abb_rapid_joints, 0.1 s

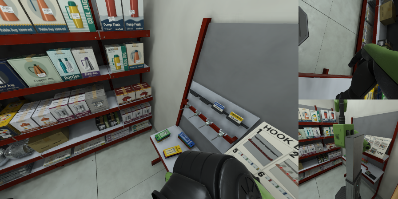R joints -51 25 108 -29 -27, 141 -321 92, 4 -53 -85, 75 57 -33, 48, tips 15 3 125, 15 90 126, 6 43 74, -10 40 66. Torso joints 937. Base. Head -44 38. Camera 112 -61 925, 56 -55 -62, -70 -71 0
MoveAbsJ [-50.9,24.5,107.5,-28.7,-26.9], vmax, fine, tool0;
g_MoveTo 48.5;
Set_thumb [15.5,3.4,124.6];
Set_index [15.2,90.2,125.7];
Set_middle [6.0,43.5,74.0];
Set_ring [-9.9,40.1,65.9];
Set_torso [936.8];
Set_base [0.0,0.0,0.0];
Set_head [-44.4,38.1];

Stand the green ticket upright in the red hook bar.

MoveAbsJ [-50.9,24.5,107.6,-28.8,-26.8], vmax, fine, tool0;
g_MoveTo 48.7;
Set_thumb [15.6,3.1,124.6];
Set_index [15.2,90.4,125.7];
Set_middle [6.0,43.5,74.1];
Set_ring [-9.9,40.1,66.0];
Set_base [0.0,0.0,-6.3];
Set_head [-44.3,38.1];
